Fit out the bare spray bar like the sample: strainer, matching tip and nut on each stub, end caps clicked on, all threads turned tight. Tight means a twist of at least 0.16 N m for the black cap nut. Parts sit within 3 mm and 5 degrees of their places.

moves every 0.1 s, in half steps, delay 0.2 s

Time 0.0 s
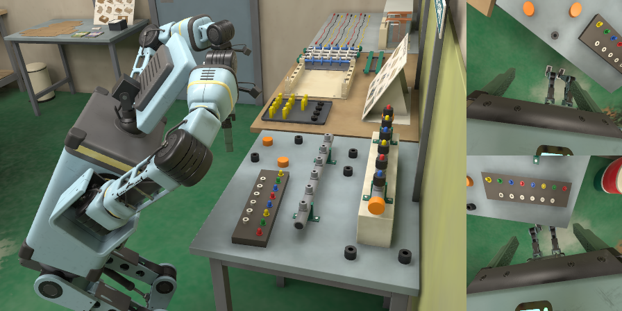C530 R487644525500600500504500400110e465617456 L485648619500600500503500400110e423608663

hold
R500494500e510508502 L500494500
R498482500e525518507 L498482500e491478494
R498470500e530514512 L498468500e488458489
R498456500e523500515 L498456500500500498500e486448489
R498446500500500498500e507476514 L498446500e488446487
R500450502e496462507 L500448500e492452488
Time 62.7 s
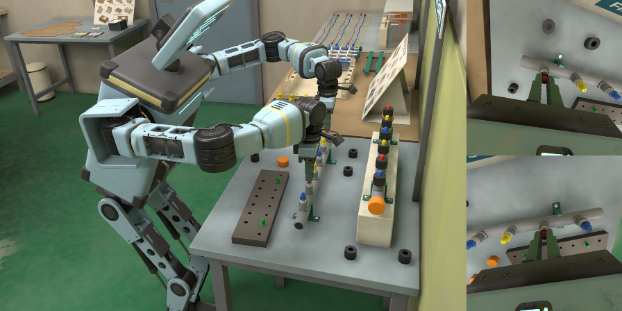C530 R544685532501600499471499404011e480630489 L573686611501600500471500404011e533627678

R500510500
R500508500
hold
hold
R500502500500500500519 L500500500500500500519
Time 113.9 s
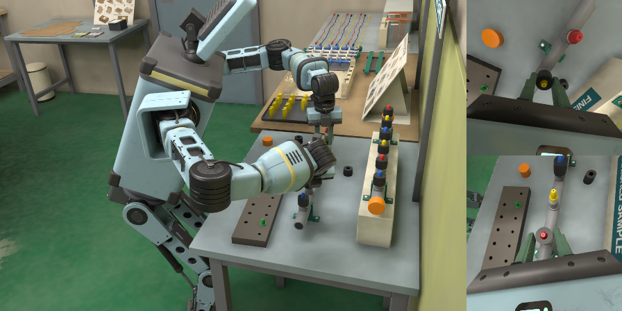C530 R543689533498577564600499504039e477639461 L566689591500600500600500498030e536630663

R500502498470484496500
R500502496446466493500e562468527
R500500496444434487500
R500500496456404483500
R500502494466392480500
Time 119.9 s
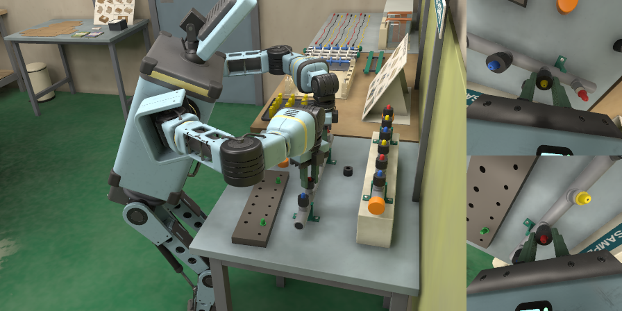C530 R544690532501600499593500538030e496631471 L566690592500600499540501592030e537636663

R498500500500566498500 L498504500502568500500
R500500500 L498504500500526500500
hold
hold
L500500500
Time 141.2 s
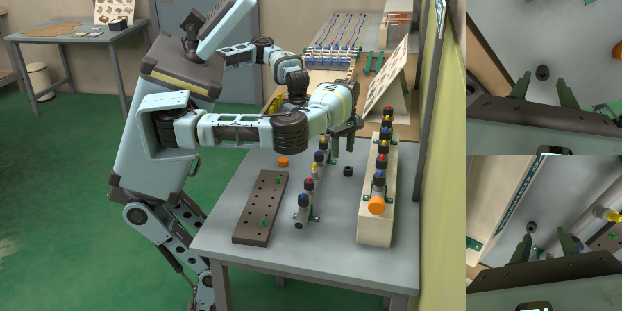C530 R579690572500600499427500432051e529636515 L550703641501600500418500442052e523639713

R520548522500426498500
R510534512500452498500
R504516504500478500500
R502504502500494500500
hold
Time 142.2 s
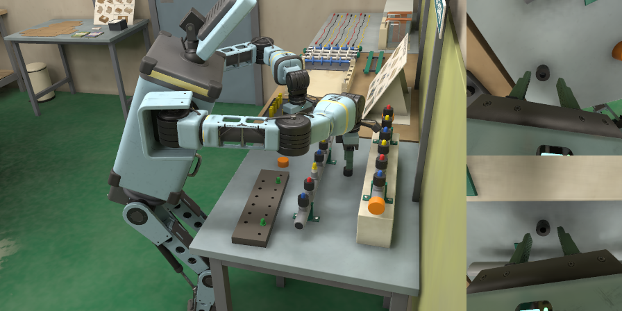C530 R584705578501600499488499401051e531644523 L550705641501600500418500443052e523641713

R500522500 L500522500
R500514500 L500514500
R500506500 L500508500
L500502500
hold
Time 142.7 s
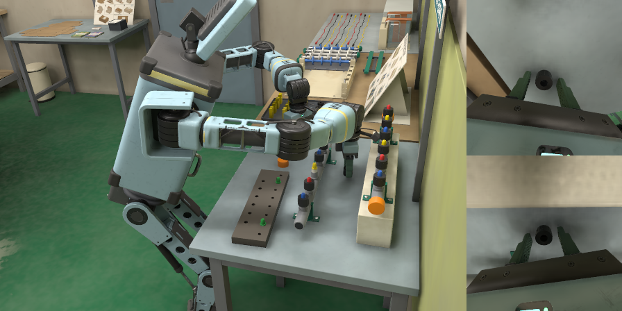C530 R584711578501600499487500401051e531647524 L551712641501600500418500443052e523644712

R500500500500500500470 L500498500500500500470
hold
L500500500
hold
hold
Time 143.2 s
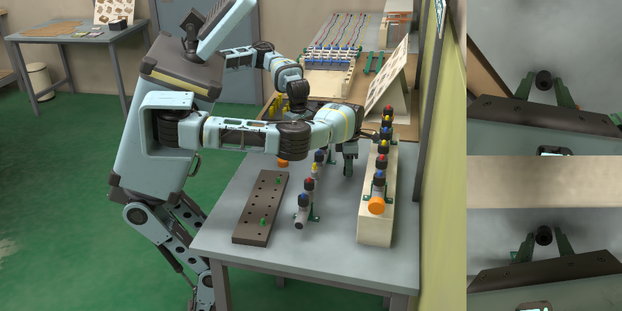C530 R585711578501600499487500401030e531647524 L551712641501600500418500443030e523644712

hold
L500500500500500500492
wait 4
R498476500500498500500 L500474500500490500500
R496450498500492500500 L502448496500474500500
R488430488500480500500e498456476 L510432488500442500500e508464492
R476422478500466500500 L516428480500412500500e514462480
R464422470500456502500 L520432474500398500500e516468474
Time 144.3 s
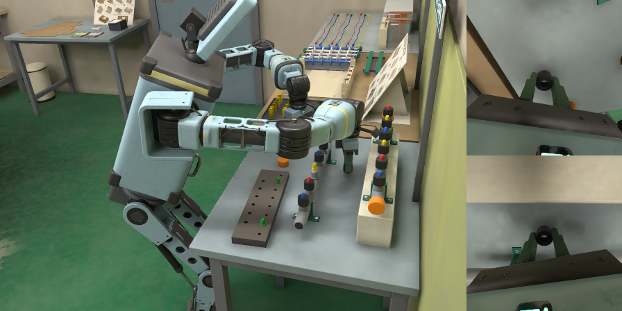C530 R584704578501600499492500400029e531642521 L551704641501600500428500431029e523640712

R454426463500452502500 L522444470500396500500e518472468
R445434457500448502500 L526452466500394500500e518478468
R441442455500446502500 L528454466500394500500e518476464
R437448451500446502500 L528458464500394500500e518474460
R435452449498450500500 L528460462500396498500e516474460
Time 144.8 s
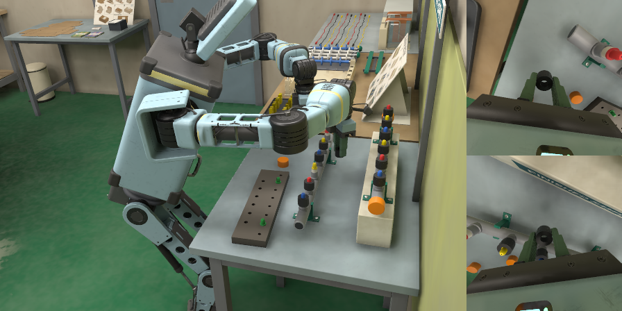C530 R572684568501600500536499407029e525632505 L557688633500600500516500401029e528632703

R437466451498456500500 L529464460500396498500e515476456
R441476455500464502500 L533466458498396500500e515478452
R454490463500474502500 L537470452498398500500e517482442
R468498474500484502500 L539474450500406498500e515482438
R482502486 L535486456500424498500e511488446
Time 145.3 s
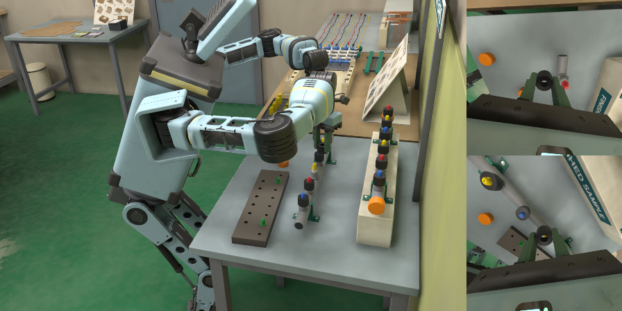C530 R555674555501600500570499429029e515628489 L566678622500600499591500459029e533626690

L528496466500448500500e507492456
L514502482500474500500
L506498494
hold
L500500500
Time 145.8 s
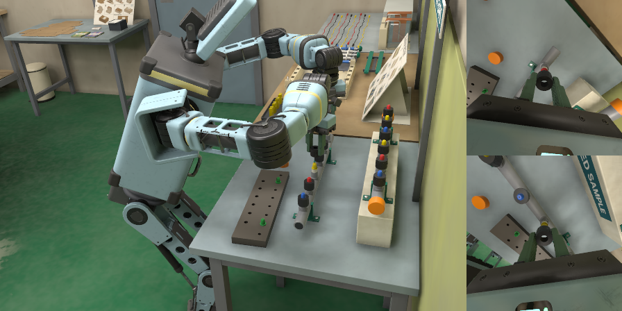C530 R552675553501600500574499432029e513629487 L573675613500600500600500509029e534624680

R500502500 L500504498500500500500
R498520498 L500522496
R494540494 L500538492
R496546496 L500544494
R498540498 L500540498
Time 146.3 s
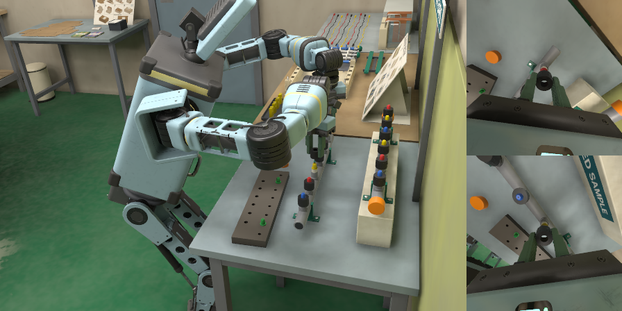C530 R551679552501600499573499432029e512631486 L573679612500600500600500509029e535626679

R498532500 L500532500
R500524500 L500526500
R500520500 L500520500
R500518498 L500518500
R500514500 L500514500
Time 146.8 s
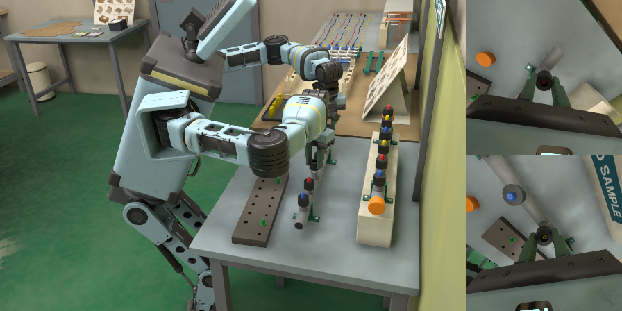C530 R551687552501600500573499432029e512635485 L573688611500600500600500509029e536631679

R500510500 L500510500
hold
hold
R500504502500548500500 L498504500500548500500e500498502
R500504502500596498500 L498504500500598500500
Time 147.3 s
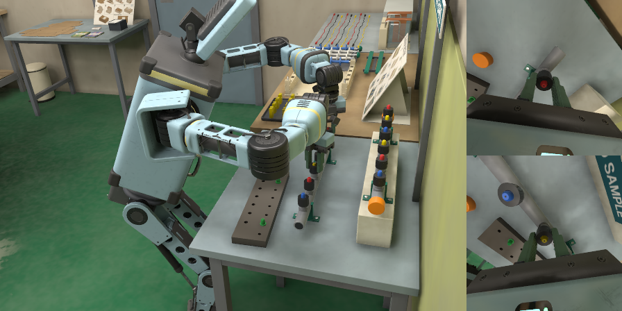C530 R551689552501600500573499432029e512636485 L573690612500600500600500509029e536632679

R500504502500614498500e500496500 L498504500500616500500
R500504502502618500500 L498504500500618500500
R502504502502618500500 L498504500500616500500e500506502
R502504500500618500500 L498504500500618500500
R502504500500618498500e500496500 L498504500502620500500e500502500
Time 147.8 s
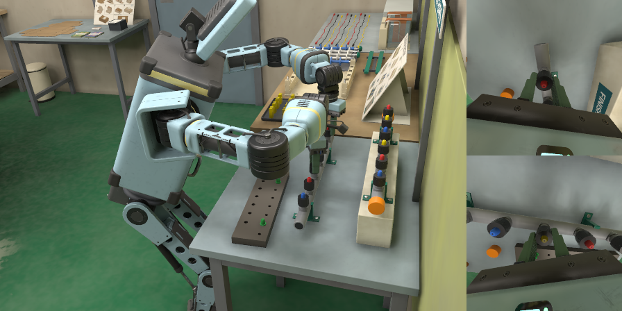C530 R551689552500600499482500402029e512636485 L573690612501600500561499421029e536633679

R502504500500618498500 L498504500502618500500
R502504500502618498500 L498504500500618500500
R502504500502618498500 L498504500502618500500e500500500
R502504500500618498500 L498504500502618500500
R502504500500618498500e500494500 L498504500502618500500
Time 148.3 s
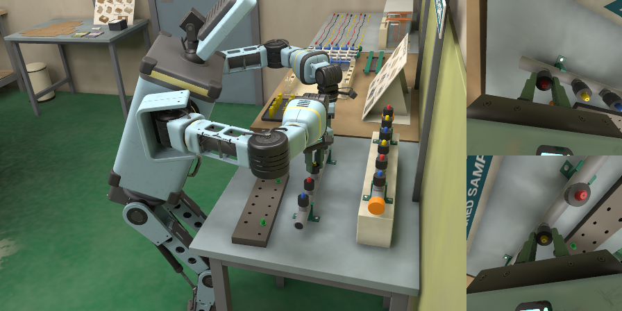C530 R551689552500600500404500471029e512635485 L573690612501600500457500410029e536634679

R502504500502618498500 L498504500502618500500
R502504500500618498500 L498504500502620500500e500502500
R502504500500618498500 L500504500502618500500
R502504500500618498500 L500504500502618500500
R500504500500618498500e500496500 L500504500502618500500e500502498
